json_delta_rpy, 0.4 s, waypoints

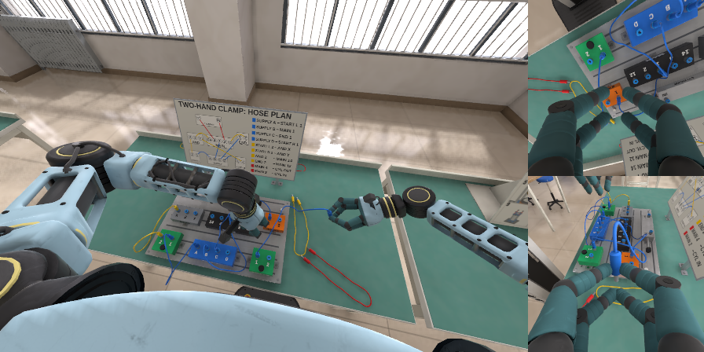R 396 -168 227, -11 84 -53, 99 14 0, 6, tips 18 -11 130, 19 11 130, -19 5 130, -19 -5 130. L 314 88 249, 8 -4 -100, 43 90 0, 14, tips 18 15 131, 19 -15 131, -19 -15 131, -19 15 131. Base. Camera 126 13 767, 58 11 -81, 18 -98 0

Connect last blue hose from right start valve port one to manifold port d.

{"right": {"position": {"x": 0.3, "y": 29.0, "z": 7.5}, "rotation": {"roll": -4.3, "pitch": -0.3, "yaw": -2.2}, "grip": 0.00, "thumb": {"thumb_x": 0.0, "thumb_y": 16.1, "thumb_z": -7.3}, "index": {"index_x": 0.0, "index_y": -26.0, "index_z": -14.4}, "middle": {"middle_x": 0.0, "middle_y": -23.6, "middle_z": -15.5}, "ring": {"ring_x": 0.0, "ring_y": 23.9, "ring_z": -15.5}}, "left": {"position": {"x": 19.9, "y": -11.2, "z": 37.9}, "rotation": {"roll": 4.0, "pitch": 8.6, "yaw": 41.2}, "thumb": {"thumb_x": 0.0, "thumb_y": -0.3, "thumb_z": 0.1}, "index": {"index_x": 0.0, "index_y": 0.2, "index_z": 0.4}, "middle": {"middle_x": 0.0, "middle_y": -0.5, "middle_z": -0.2}}, "base": {"forward": 0.1, "left": 0.1, "turn_left": 0.0}}
